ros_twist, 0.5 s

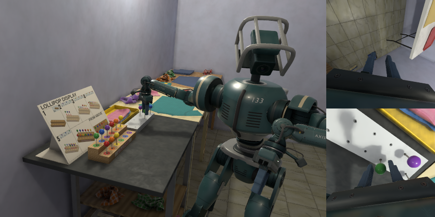R -1 -693 80, 0 1 -100, -35 -94 -1, 40. L 409 217 182, 57 0 -82, 82 1 57, 28. Base. Camera 1122 424 659, -72 -62 -33, -67 74 7

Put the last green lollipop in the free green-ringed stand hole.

right_twist: {linear: {x: 0.000, y: 0.000, z: -0.001}, angular: {x: -0.01, y: -0.01, z: 0.00}}
right_gripper: {position: 0.035}
left_twist: {linear: {x: 0.000, y: 0.000, z: 0.000}, angular: {x: 0.00, y: 0.00, z: 0.00}}
left_gripper: {position: 0.028}
cmd_vel: {linear: {x: 0.000, y: 0.000}, angular: {z: 0.000}}
